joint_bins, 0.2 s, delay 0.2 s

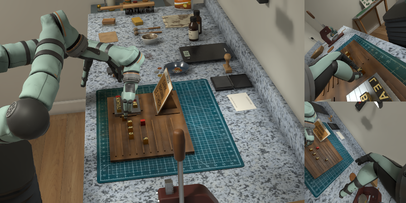R joints 115 84 -60 120 134 -115 103, 419 -207 326, 0 0 -100, 100 0 0, 81, tips 13 -10 103, 18 89 104, 3 90 105. L joints 83 42 -69 69 150 -88 -34, 525 71 38, -18 -1 -98, 17 99 -4, 2, tips 14 -29 104, 13 -50 106, 6 -38 52. Torso joints 237. Base. Camera 260 -1457 952, 20 85 -49, 96 -27 -6

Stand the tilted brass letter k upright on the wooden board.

128 128 128 128 128 128 128 255 128 128 128 128 128 128 128 128 128 128 128 128 128 128 128 128 20 128 132 129 128 124 129 128 128 128 128 128 128 128
